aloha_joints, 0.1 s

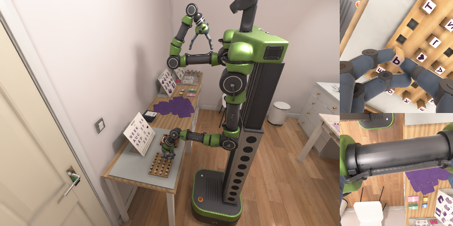R joints -2 78 129 -1 113 1, 266 -213 1587, 0 0 -100, 100 0 0, 126, tips 0 -75 146, 12 74 147, -12 74 147. L joints -9 -13 101 -26 -60 -136, 426 209 882, -5 0 -100, 88 47 -5, 0, tips 0 13 145, 12 -11 145, -12 10 129. Torso joints 790. Base. Camera 211 986 1831, 20 -81 -56, -98 -22 -3
[-0.150, -0.219, 1.758, -0.449, -1.043, -2.379, 0.00, 0.000, 0.013, 0.145, 0.012, -0.011, 0.145, -0.012, 0.010, 0.129, -0.031, 1.356, 2.256, -0.022, 1.974, 0.015, 1.00, 0.000, -0.075, 0.146, 0.012, 0.074, 0.147, -0.012, 0.074, 0.147, 0.790, 0.000, 0.000, 0.000]

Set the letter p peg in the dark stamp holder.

[-0.322, -0.139, 1.705, -0.601, -1.293, -1.975, 0.00, 0.000, 0.005, 0.142, 0.012, -0.004, 0.142, -0.012, 0.012, 0.128, -0.030, 1.355, 2.255, -0.021, 1.975, 0.015, 1.00, 0.000, -0.075, 0.146, 0.012, 0.074, 0.147, -0.012, 0.074, 0.147, 0.790, 0.000, 0.000, 0.000]
